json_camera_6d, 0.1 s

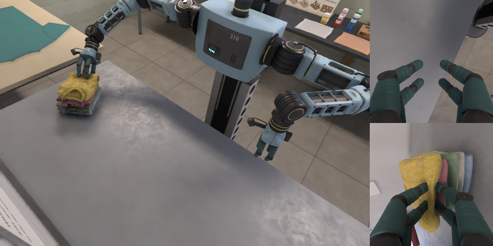R -469 -220 1063, -14 97 -21, -2 21 98, 5, tips 18 -10 133, 19 11 134, -19 10 133, -19 -10 133. L 275 100 802, -9 67 74, 41 -65 64, 27, tips 19 22 131, 19 -21 131, -19 -21 131, -19 21 131. Base. Camera 787, 9 -67 -74
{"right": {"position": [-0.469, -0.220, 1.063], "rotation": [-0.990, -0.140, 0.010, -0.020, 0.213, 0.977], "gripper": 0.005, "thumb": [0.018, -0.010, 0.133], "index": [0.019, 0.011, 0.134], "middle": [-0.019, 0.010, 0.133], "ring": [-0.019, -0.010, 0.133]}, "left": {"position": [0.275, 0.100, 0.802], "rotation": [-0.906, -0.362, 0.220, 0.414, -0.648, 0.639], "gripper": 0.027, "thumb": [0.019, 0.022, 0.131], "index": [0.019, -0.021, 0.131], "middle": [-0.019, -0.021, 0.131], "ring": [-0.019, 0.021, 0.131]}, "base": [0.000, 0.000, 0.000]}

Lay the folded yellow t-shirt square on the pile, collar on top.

{"right": {"position": [-0.469, -0.219, 1.062], "rotation": [-0.990, -0.141, 0.010, -0.020, 0.213, 0.977], "gripper": 0.000, "thumb": [0.018, 0.032, 0.096], "index": [0.019, -0.043, 0.070], "middle": [-0.019, -0.043, 0.072], "ring": [-0.019, 0.044, 0.071]}, "left": {"position": [0.275, 0.100, 0.802], "rotation": [-0.906, -0.362, 0.220, 0.414, -0.649, 0.638], "gripper": 0.027, "thumb": [0.019, 0.022, 0.131], "index": [0.019, -0.022, 0.131], "middle": [-0.019, -0.022, 0.131], "ring": [-0.019, 0.022, 0.131]}, "base": [0.000, 0.000, 0.000]}
